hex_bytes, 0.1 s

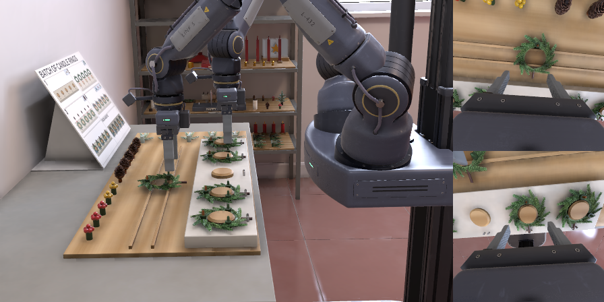R -5 360 1351, 0 100 0, -1 0 100, 80. L -134 380 1206, 0 100 -1, 0 1 100, 80. Base. Camera 459, -1 29 96, 100 2 0

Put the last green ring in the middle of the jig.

800800800800800800450826822837800800800450800800800
